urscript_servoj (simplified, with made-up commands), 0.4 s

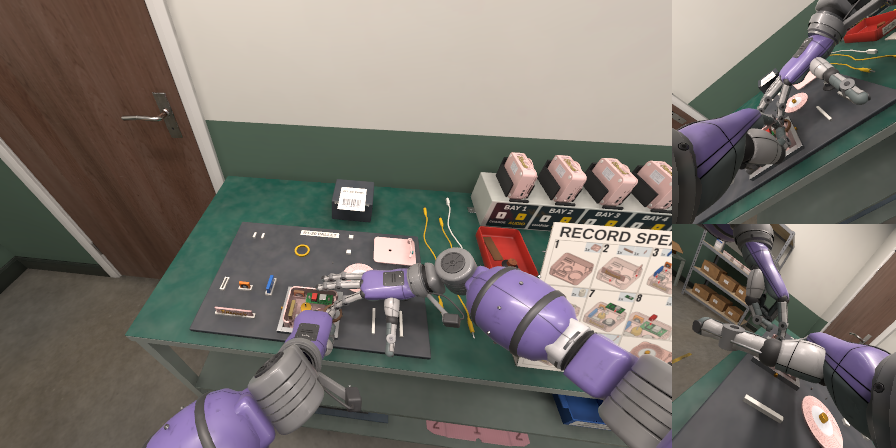R joints 47 30 -59 71 108 -51 -84, 428 -24 42, 2 35 -94, 3 94 35, 96, tips 120 15 55, 30 110 121, 5 153 102, -18 145 97. L joints 6 21 -43 122 -20 -73 48, 334 54 58, 12 -1 -99, -99 4 -12, 0, tips 33 -78 95, 29 -109 121, 5 -40 64, -10 -37 59. Torso joints 525. Base. Head 5 45. Camera 102 6 624, 71 6 -70, 8 -100 0
right: servoj([0.8277, 0.5223, -1.0301, 1.2478, 1.8832, -0.8956, -1.4581])
right: rq_move(0)
right: set_thumb([0.120, 0.015, 0.055])
right: set_index([0.030, 0.110, 0.121])
right: set_middle([0.005, 0.153, 0.102])
right: set_ring([-0.018, 0.145, 0.097])
left: servoj([0.1039, 0.3655, -0.7522, 2.1280, -0.3461, -1.2679, 0.8343])
left: rq_move(255)
left: set_thumb([0.033, -0.078, 0.095])
left: set_index([0.029, -0.109, 0.121])
left: set_middle([0.005, -0.040, 0.064])
left: set_ring([-0.010, -0.037, 0.059])
set_torso([0.525])
set_base([0.000, 0.000, 0.0000])
set_head([0.0801, 0.7810])

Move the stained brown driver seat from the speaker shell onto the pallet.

right: servoj([0.7747, 0.6078, -0.9836, 1.2852, 1.9244, -0.9339, -1.5163])
right: set_index([0.029, 0.110, 0.121])
right: set_ring([-0.018, 0.145, 0.098])
left: servoj([0.1035, 0.2680, -0.8321, 2.0787, -0.4503, -1.3009, 0.8575])
left: set_thumb([0.032, -0.078, 0.095])
left: set_index([0.029, -0.108, 0.122])
set_base([0.000, 0.000, -0.0001])
